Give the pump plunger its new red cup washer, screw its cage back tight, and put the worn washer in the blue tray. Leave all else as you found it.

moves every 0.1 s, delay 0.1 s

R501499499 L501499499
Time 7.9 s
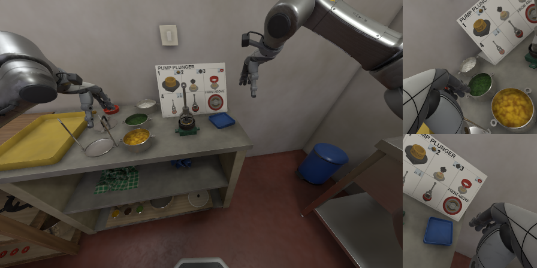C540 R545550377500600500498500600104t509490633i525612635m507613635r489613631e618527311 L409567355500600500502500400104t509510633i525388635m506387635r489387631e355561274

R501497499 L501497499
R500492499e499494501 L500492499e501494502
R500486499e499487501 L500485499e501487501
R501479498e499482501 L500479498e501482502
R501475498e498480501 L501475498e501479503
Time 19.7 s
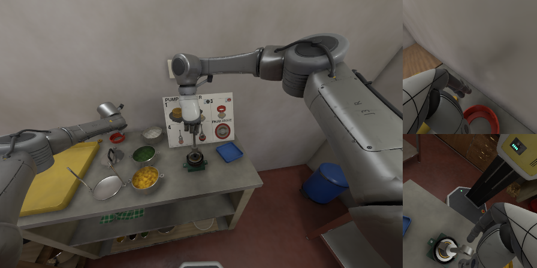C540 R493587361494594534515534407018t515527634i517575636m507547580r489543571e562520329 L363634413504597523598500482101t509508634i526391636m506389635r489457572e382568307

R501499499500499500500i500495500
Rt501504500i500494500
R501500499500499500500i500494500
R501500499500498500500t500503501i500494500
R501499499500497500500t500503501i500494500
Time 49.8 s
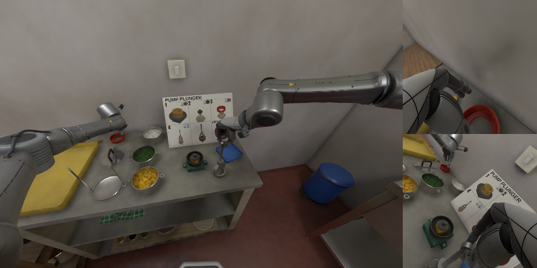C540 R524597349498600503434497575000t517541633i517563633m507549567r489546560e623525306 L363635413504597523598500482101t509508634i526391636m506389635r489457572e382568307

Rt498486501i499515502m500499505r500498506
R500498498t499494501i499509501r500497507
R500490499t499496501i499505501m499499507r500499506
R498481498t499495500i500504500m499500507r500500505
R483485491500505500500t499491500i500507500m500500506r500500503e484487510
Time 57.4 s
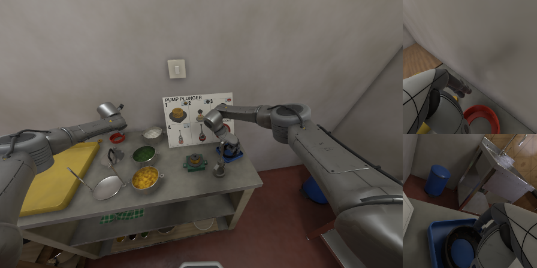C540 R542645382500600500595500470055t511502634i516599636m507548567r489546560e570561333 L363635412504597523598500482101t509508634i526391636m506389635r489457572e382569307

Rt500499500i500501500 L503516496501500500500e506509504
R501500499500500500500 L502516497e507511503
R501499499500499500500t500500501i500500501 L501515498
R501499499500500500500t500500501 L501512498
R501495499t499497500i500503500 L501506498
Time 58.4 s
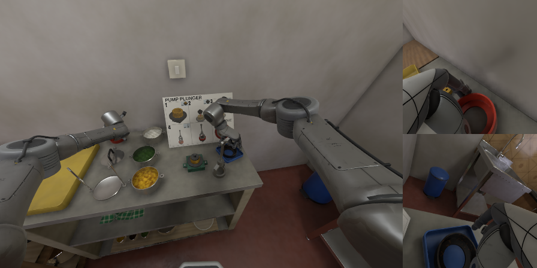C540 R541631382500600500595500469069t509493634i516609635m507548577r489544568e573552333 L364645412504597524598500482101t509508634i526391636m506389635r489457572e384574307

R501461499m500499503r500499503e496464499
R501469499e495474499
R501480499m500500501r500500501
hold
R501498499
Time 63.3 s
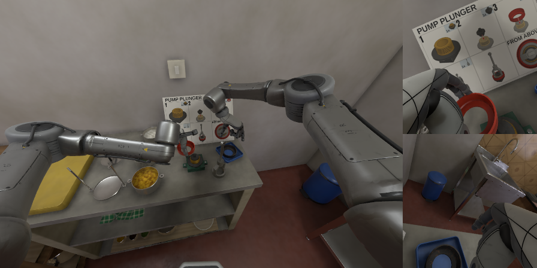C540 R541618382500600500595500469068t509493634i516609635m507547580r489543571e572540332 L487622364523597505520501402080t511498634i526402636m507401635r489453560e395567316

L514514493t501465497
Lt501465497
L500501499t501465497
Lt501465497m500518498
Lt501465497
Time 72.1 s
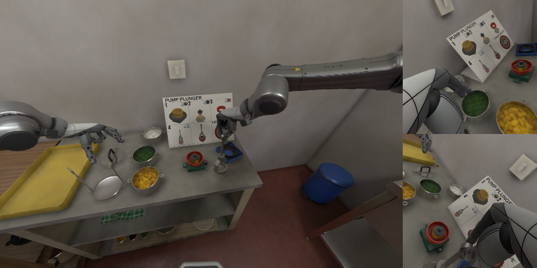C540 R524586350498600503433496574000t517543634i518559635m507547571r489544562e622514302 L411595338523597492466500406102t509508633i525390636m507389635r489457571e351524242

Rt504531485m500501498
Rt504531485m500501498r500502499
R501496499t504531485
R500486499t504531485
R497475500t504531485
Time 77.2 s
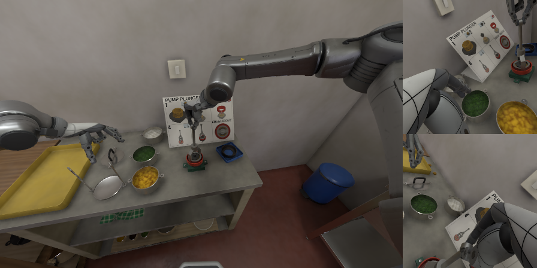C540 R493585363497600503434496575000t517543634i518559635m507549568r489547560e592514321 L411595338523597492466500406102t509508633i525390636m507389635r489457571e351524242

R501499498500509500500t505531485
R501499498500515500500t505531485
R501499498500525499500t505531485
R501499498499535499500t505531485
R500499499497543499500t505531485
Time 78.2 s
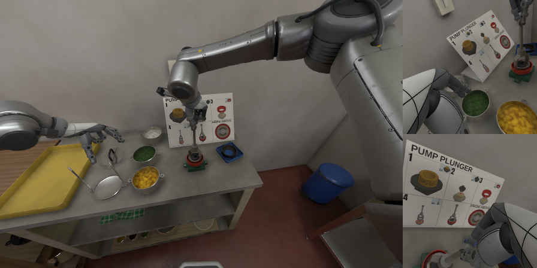C540 R494586363490599489559515579000t517541634i518557634m507549568r489547560e564505324 L411595338523597492466500406102t509508633i525390636m507389635r489457571e352524242

R505500498491552509500t505533484i505473486e487514507
R504500497493553510500t506533484e493513506
R503500496496553509500t506534483i505474486e497513506
R502501495498553507500e497512505
R501501495499554505500e495510504
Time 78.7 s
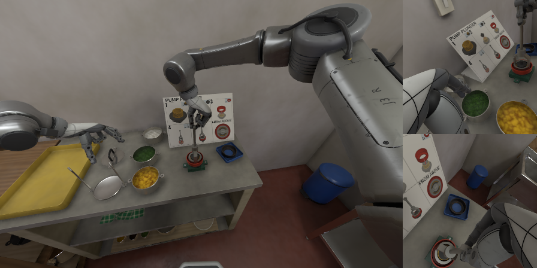C540 R494585362468595504594532493000t517540635i518558634m507548568r489547560e560510326 L411595338523597492466500406102t509508633i525390636m507389635r489457571e351524242

R500500495499554503500
R499500496500554502500
R498500496500554502500
R497500497500553502500
R497500498501553502500
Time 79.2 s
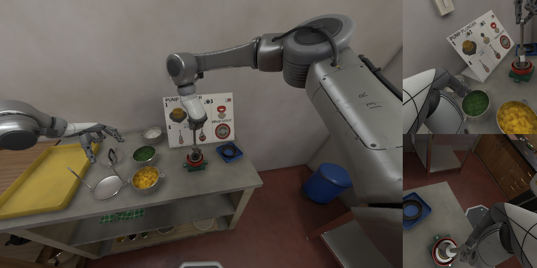C540 R494585362486594530543533416000t517540635i518558634m507548568r489547560e559514328 L411595338523597492466500406102t509508633i525390636m507389635r489457571e351524242

R498500499501554502500e507501501
R498500499501554502500
R498500500501553501500
R498500502501554501500
R498500502502554501500
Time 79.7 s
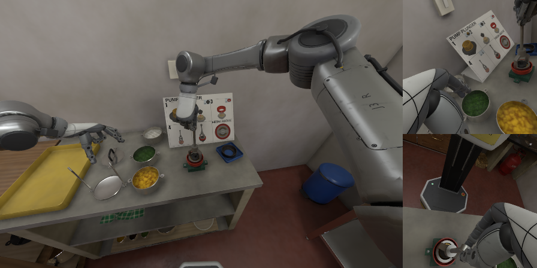C540 R493586362519594528450533420000t517540635i518558634m507548568r489547561e563513327 L411595338523597492466500406102t509508633i525390636m507389635r489457571e351524242

R500500502502553500500
R500500503502553500500e508482491
R501500503502554500500
R501500503502554500500
R503500503501553500500
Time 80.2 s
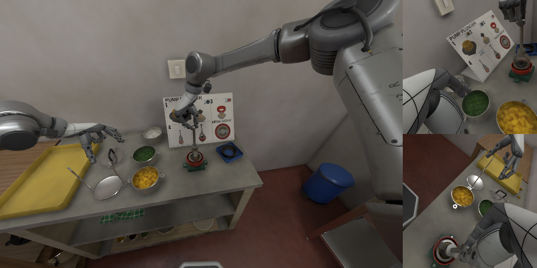C540 R492585363534594499406534501000t517539635i518558634m507548568r489547561e567502322 L411595338523597492466500406102t509508633i525390636m507389635r489457571e351524242

R503500502501547500500
R503499501501538499500
R503499500501527499500t507536483i505474487
R503499499501517499500
R503499499500510498500
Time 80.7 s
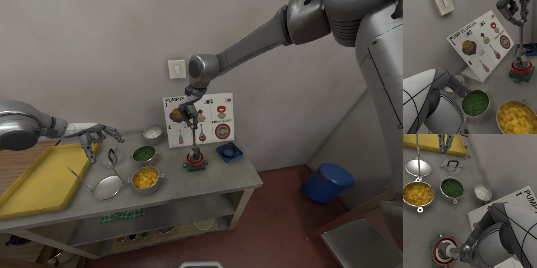C540 R493585363526594480425533558000t517540635i518558635m507548568r489547561e563491315 L411595338523597492466500406102t509508633i525390636m507389635r489457571e351524242

R502500499
hold
hold
R501498499500500500500
hold
hold
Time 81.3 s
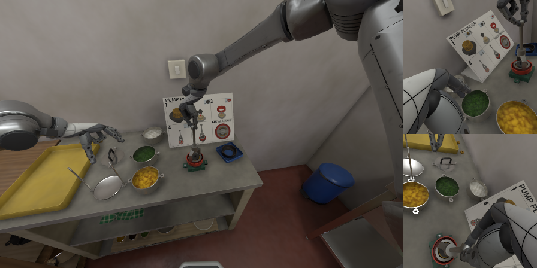C540 R493585363525595479427532561000t517541635i518559635m507548568r489547560e562490314 L411595338523597492466500406102t509508633i525390636m507389635r489457571e351524242

hold
R501498499500500500500
hold
Rt507535482i505473486
hold
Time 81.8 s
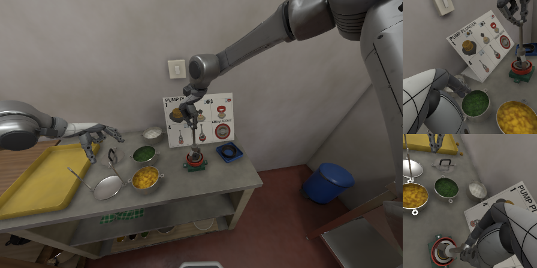C540 R493585363524595480427532561000t517541634i518559635m507548568r489547560e563490314 L411595338523597492466500406102t509508633i525390636m507389635r489457571e351524242

R501499498t507531485i505475487
R501500498t503515495i502488496
R502501498499499498500t500499500i501500500
R502502498498496498500i500501500
R501501499499493498500i500502500
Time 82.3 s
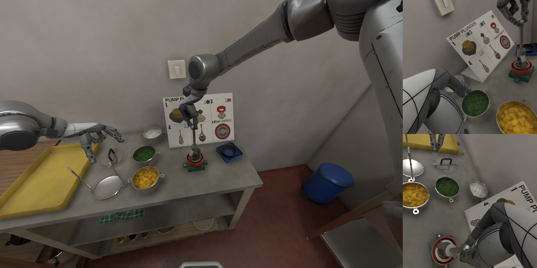C540 R493586363526594479426533558000t516538635i518558635m507548568r489547561e563491315 L411595338523597492466500406102t509508633i525390636m507389635r489457571e351524242

R500501498500487499500t500501499
R500501497500480500500t500500499i500504500
R501501496499470500500t499496499i499508501m500500502r500499502
R500501495499460500500t499493499i498514501r500498505
R500500496500452500500t498489499i498516500m500499507r500497507
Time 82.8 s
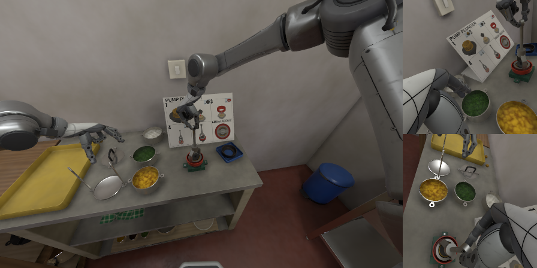C540 R492586363534594494408534518009t516533634i517568635m507548569r489545563e567499320 L411595338523597492466500406102t509508633i525390636m507389635r489457571e351524242

R502500495500447500500t499493500i499511500m500499504r500498507
R502499494499445500500i500502500m500499507r500499505
R503499495499445500500i500497500m500500506r500500503
R503500496500445500500m500500502
R503500496500444499500i500498500m500500502r500500501
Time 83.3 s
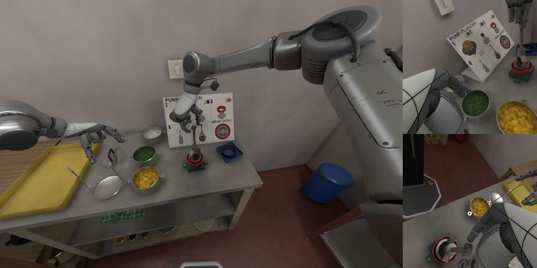C540 R493586362522594526438534430019t515526634i516575635m507547578r489543571e566513327 L411595338523597492466500406102t509508633i525390636m507389635r489457571e351524241

R504499497500444499500m500500502
R505499497500444499500e483505503
R506499498500445499500e485501501
R505499499500445499500
R505500500500444499500
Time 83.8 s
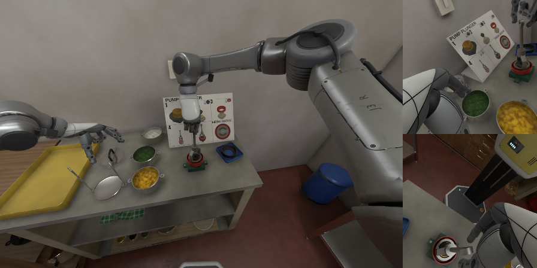C540 R493586362487594532532534412018t515526634i516575635m507547580r489543571e561515328 L411595338523597492466500406102t509508633i525390636m507389635r489457571e351524242

R504500501501444499500
R504499502501445499500
R503498502501445499500e499493497
R503499502501444499500
R502499503501444499500
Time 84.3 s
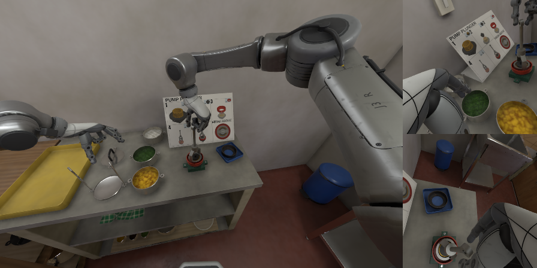C540 R494586362466594505593535486018t515526634i516575635m507547580r489543571e562512327 L411595338523597492466500406102t509508633i525390636m507389635r489457571e351524242

R501499503501445500500
R500499503501445500500
R499499503501444500500e513500499
R499499502500444500500
R498498501500445500500
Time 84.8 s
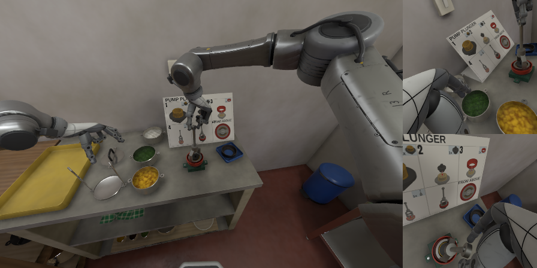C540 R494586363480594472557534575018t515526634i516575635m507547580r489543571e569512326 L411595338523597492466500406102t509508633i525390636m507389635r489457571e351524242

R498499500501445501500
R497499500501444501500
R497499499500445501500
R498500498500452501500e511517504
R498500498500462502500
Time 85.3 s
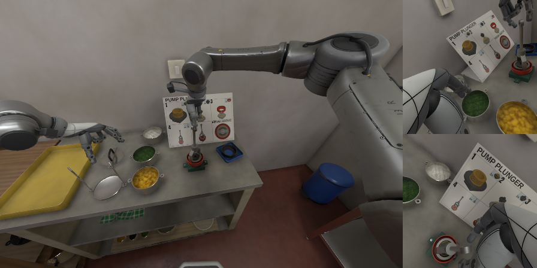C540 R493586363514594468466535588018t515526634i516575635m507547580r489543571e577520328 L411595338523597492466500406102t509508633i525390636m507389635r489457571e351524241

R499499498500473501500
R500499498500483501500
R500499499500492501500
R501499499
hold
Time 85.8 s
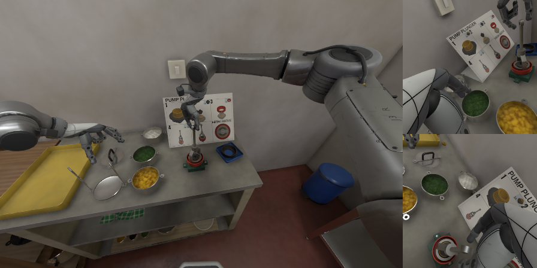C540 R493586363521594473442534574018t515526634i516575635m507547580r489543571e579524329 L411595338523597492466500406102t509508633i525390636m507389635r489457571e351524241

hold
Rt500502500i500498500
R501500499500501500500t501504500i500495500
R502500499500502500500t501504500
R502499499500503500500t501504500i500495500
R502499499500507500500t500503500i500495500
R501499499500511500500t500503500i500495500
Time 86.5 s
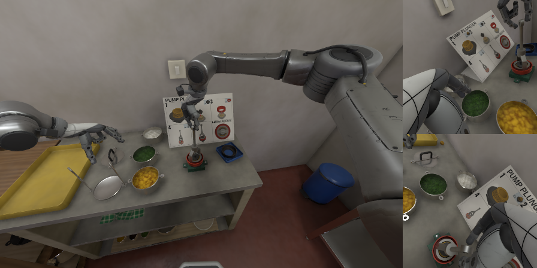C540 R493586363520594472445534576010t515531634i516569635m507547580r489543571e579523328 L411595338523597492466500406102t509508633i525390636m507389635r489457571e351524242

R502499499500518500500t501503500i501495500
R503499499500525500500t501504500i501495500
R504499499500534500500i500499500
R504499499500542500500t501504500e488485497
R505499498500548500500t501511497i502487496m500500499r500500499e484484497
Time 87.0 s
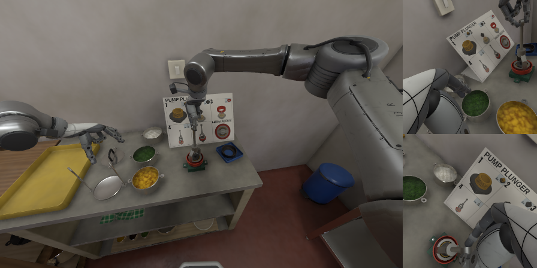C540 R493586363504594465487535593005t516535634i517565636m507547580r489543571e576517327 L411595338523597492466500406102t509508633i525390636m507389635r489457571e351524241

R505500497500553500500t502522492i504474490m500500496r500500497
R504500497500555499500t503531486i506466483
R504499497500555499500t503531486i503470484m500500497r500500497
R503499496500555499500t504532485i501471484m500500497r500500497
R502499494499555499500t504532485i504473486m500500497r500500497e479499501
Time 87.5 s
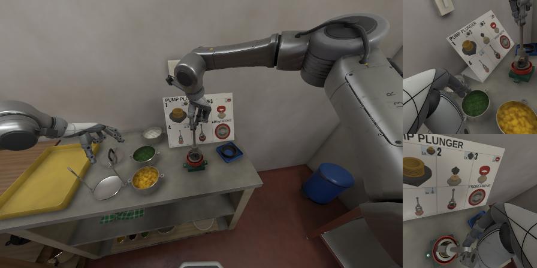C540 R494586363473594479573534560000t516538634i519558634m507547576r489543567e567512326 L411595338523597492466500406102t509508633i525390636m507389635r489457571e351524241

R501500494499555500500t504532485m500500497r500500497e481502502
R501500494499555501500t504529487i505474487m500500497r500501497e484505503
R500500495499554501500t504528488i505476488m500500497r500501497
R499500495499554501500t503526489i504478490m500500497r500501497
R498500496499555501500t503525490i504479491m500500497r500501498
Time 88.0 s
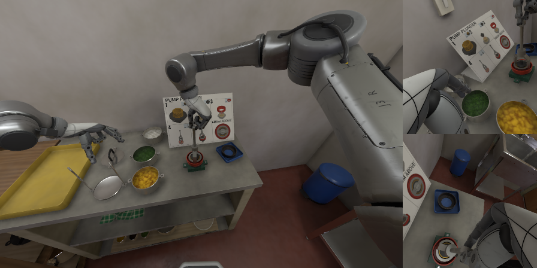C540 R494586362469594513588534466000t516538634i518558634m507547571r489544562e560513327 L411595338523597492466500406102t509508633i525390636m507389635r489457571e351524242

R498500496500555501500t503524490i504480491m500501498
R497501497500555501500t503523491i503481491m500501498r500502499
R497501498500555502500t503521492i503484493e503505502
R497500499501555502500t503520492i503485493
R497500500501555501500t503520493i501486494
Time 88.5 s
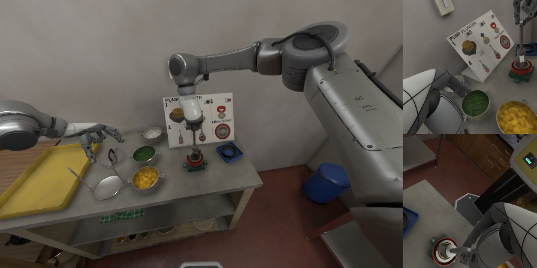C540 R493586362496594534514534407000t516537634i519557635m507548567r489547560e560515328 L411595338523597492466500406102t509508633i525390636m507389635r489457571e351524242

R497500501501555501500t503520493
R498500501501555502500t503524491i501484493
R499500502501555502500t503524491
R499500503501555501500t504524490e511487494
R500500504501555501500t503523491
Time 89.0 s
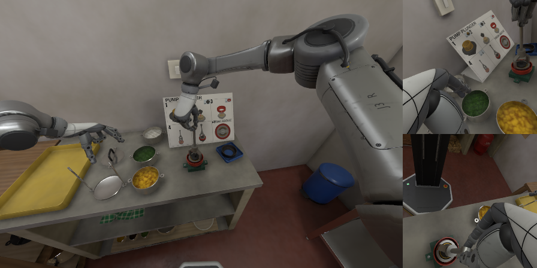C540 R492586362528594520426534442000t516537634i518557634m507548567r489547560e566511326 L411595338523597492466500406102t509508633i525390636m507389635r489457571e351524242

R501500504502555501500t503522491
R502500504502555500500t503523491
R503500504501553500500
R504500503501544500500t503524490e488473485
R504500501502534500500t503524491
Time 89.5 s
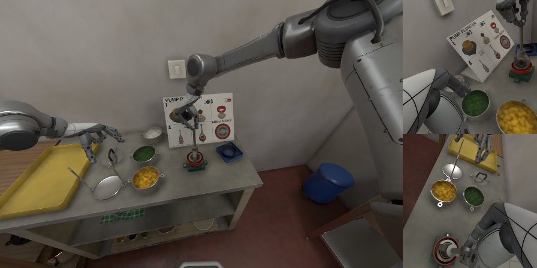C540 R492586363532594486412534533000t516537634i518558634m507548567r489547560e566497319 L411595338523597492466500406102t509508633i525390636m507389635r489457571e351524242

R504500500502523500500t503523491
R503500500501514499500t503523491
R503501500500507499500
Rt503522491i503484493
Rt503520493i502487495
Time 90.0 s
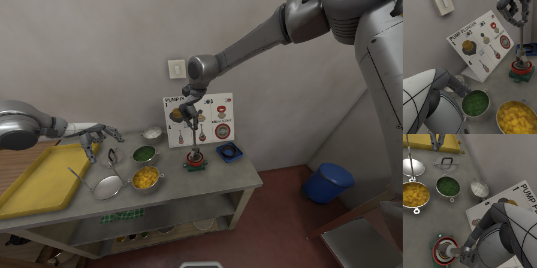C540 R492586363525594478428534560000t516537634i518558634m507548567r489547560e563491316 L411595338523597492466500406102t509508633i525390636m507389635r489457571e351524242

Rt503522491i503485493
Rt502518494i502488496
R502500498500499499500t501506498i501496498
R502500498500498499500t500499500i499500500
R502501498500495499500i500501500
R502500498500492500500t500499500i500501500
R502500498500485500500i500501500
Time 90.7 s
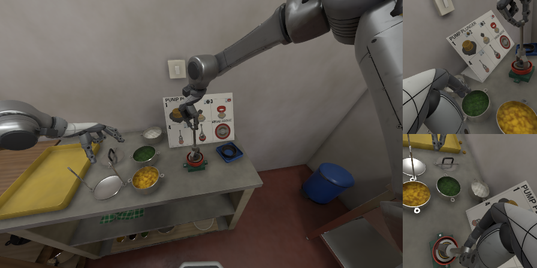C540 R493586363527594480425534557002t516535634i518559635m507548567r489547560e563492316 L411595338523597492466500406102t509508633i525390636m507389635r489457571e351524242

R501500497500476500500t500498500i500503500
R500500497500466500500t499494499i499510500m500499503r500499503
R501500496500457500500t498491500i498516500m500499505r500499506
R501500495500450500500t499494500i498516500m500497506r500499506
R502499495500447500500i499506501m499499507r500499506
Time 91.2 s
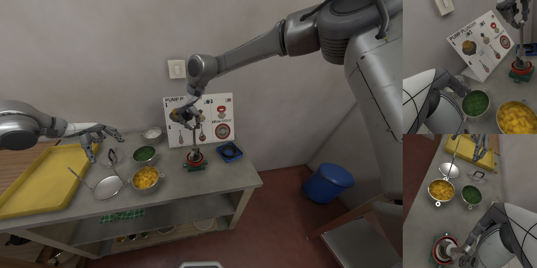C540 R493586362534594499406534504016t515528634i516572635m507547571r489546565e568504323 L411595338523597492466500406102t509508633i525390636m507389635r489457571e351524241

R502499495500445500500m499500507r500498505
R502499496500444500500i501497500m500501505
R503500496500444500500i500498500r500499502
R504500496500444499500m500501502
R505499497500444499500
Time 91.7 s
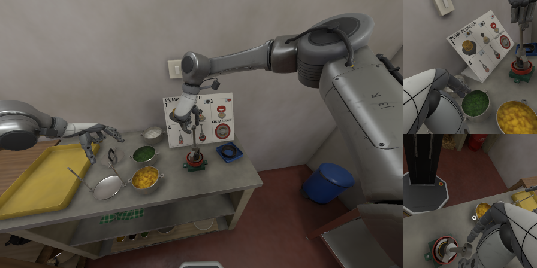C540 R493586362517594530450534420018t515527634i516575635m507547579r490543571e565515328 L411595338523597492466500406102t509508633i525390636m507389635r489457571e351524241

R505499498500444499500i500499500e483504502
R505499499500444499500
R504499499500444499500
R504499501501444499500
R504499502501444499500
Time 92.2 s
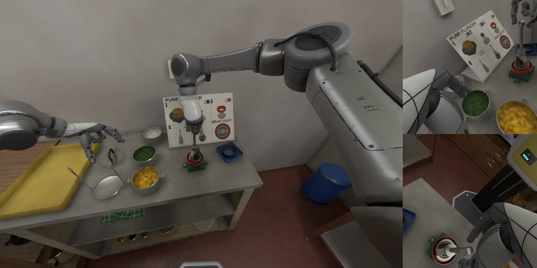C540 R494587362482594529546534418018t515527634i516575635m507547580r490543571e560516328 L411595338523597492466500406102t509508633i525390636m507389635r489457571e351524241

R504498502501444500500
R503499502501445500500e502492497
R502499503501445499500
R502498503501444499500
R500498503501444500500
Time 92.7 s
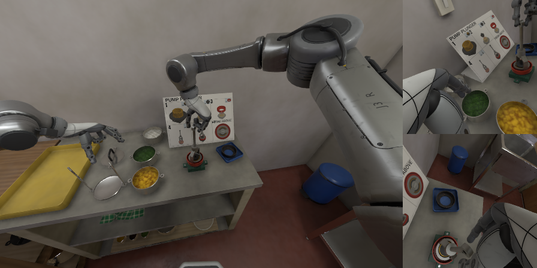C540 R494587362465594499594535502018t515527634i516575635m507547580r490543571e563512327 L411595338523597492466500406102t509508633i525390636m507389635r489457571e351524242

R500499503501445500500
R499499502501445500500
R498499502501444501500e516504500
R498499501501444501500
R498498500501445501500
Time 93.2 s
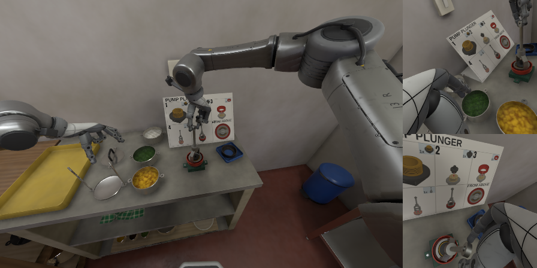C540 R493587363484594469543535583018t515527634i516575635m507547580r490543571e572514327 L411595338523597492466500406102t509508633i525390636m507389635r489457571e351524242

R497499500500445501500
R497499499500446501500
R498499498501454501500
R499499499501465501500
R499499499500477501500
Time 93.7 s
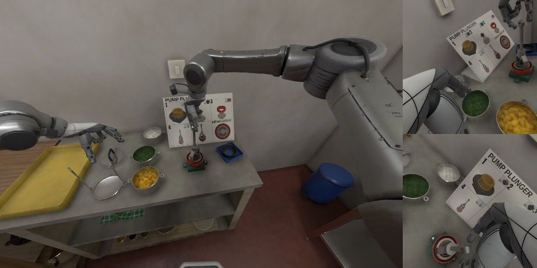C540 R493586363517594470457534583018t515527634i516575635m507547580r490543571e578523328 L411595338523597492466500406102t509508633i525390636m507389635r489457571e351524241

R499499498500486501500
R501500498500493501500
hold
hold
hold
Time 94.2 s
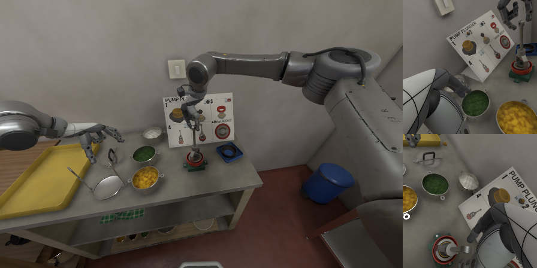C540 R493587363521594474441534574018t515527634i516575635m507547580r490543571e579525329 L411595338523597492466500406102t509508633i525390636m507389635r489457571e351524241

R501498499500501500500t500503500i500496500
R501498499500502500500t501504500i500495500
R501499499500503500500i500495500
R501499499500504500500t500503500i500494500
R501499499500507500500t500503500i500494500
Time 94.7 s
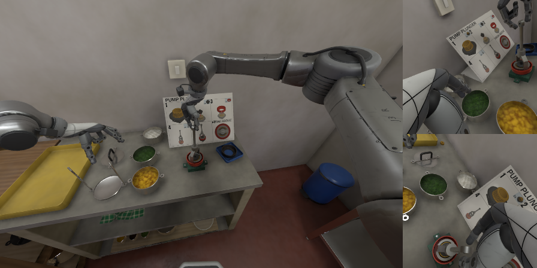C540 R493586363520594472445534576011t515531634i516569636m507547580r490543571e579524329 L411595338523597492466500406102t509508633i525390636m507389635r489457571e351524241

R502499499500511500500t501503500i501494500e496494499
R502499499500517500500t501503500i501494500
R503499499500525500500t500503501i500499500
R504499499500534500500t501503500
R504499499500542500500t501511496i502486495m500500499r500500499
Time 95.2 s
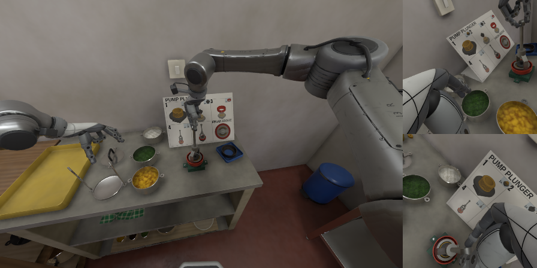C540 R493586363507594466480534592007t516533635i517565636m507547580r490543571e577519327 L411595338523597492466500406102t509508633i525390636m507389635r489457571e351524241

R505500498500549500500t502523491i504473489m500500496r500500497
R505500497500553499500t504531486i507465482e481486498
R504499497500554499500t503530487i504469484m500500497r500500497e478488499
R503499496500555499500t503531486i502472485m500500497r500500497e478494500
R503499495499555500500t504531486m500500497r500500497e479498501
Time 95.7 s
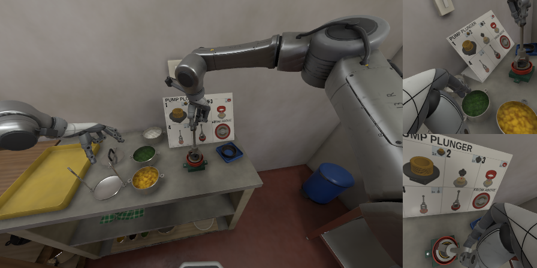C540 R494586363475594477566534567000t516537633i518557634m507547576r490543567e569512326 L411595338523597492466500406102t509508633i525390636m507389635r489457571e351524241

R503499494499555500500t504531486i505473486m500500497r500500497
R501499494499555500500t504530486i505474486m500500497r500501497
R500500494499555500500t503528488i504475487m500500497r500501497
R499500495499554501500t503527489i505476488m500500497
R498500495499555501500t503526489i504477488m500500497r500501498e490508503
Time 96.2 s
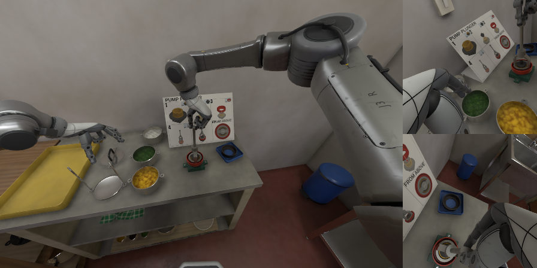C540 R494586362468594510591534475000t516537633i518557634m507548571r490544562e561513327 L411595338523597492466500406102t509508633i525390636m507389635r489457571e351524241

R498500495499555501500t503525490i504478489m500501497e493507503
R497500496499555501500t503525490r499501499e497508503
R497500497500555502500t502523491i503481492r499502499
R497500498500554501500t503525489i504480490
R498500499500554501500t503525489
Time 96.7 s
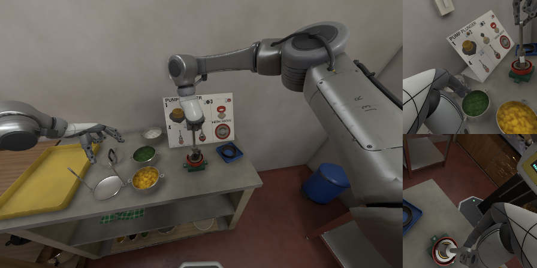C540 R493587362493594532523533409000t516537633i519557635m507549568r489547560e559516328 L411595338523597492466500406102t509508633i525390636m507389635r489457571e351524242

R497500500501555501500t503524490i503480490
R497500500501555501500t503525489
R498500501501555501500t503527488i504478489e512493497
R499500503501555501500t504528488i505477489
R500500503502555501500t504528488
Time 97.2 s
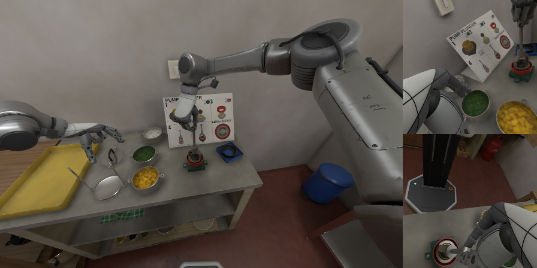C540 R492587362525594522432534435000t516537633i518557634m507549568r489547560e565513327 L411595338523597492466500406102t509508633i525390636m507389635r489457571e351524242

R500500504502555500500t503528488
R501500504501555500500t503527488i504478489
R502500504501555500500t503526489i504479489
R503500503502553500500t503526489i504479490
R504500502502544499500t503526489i503480490
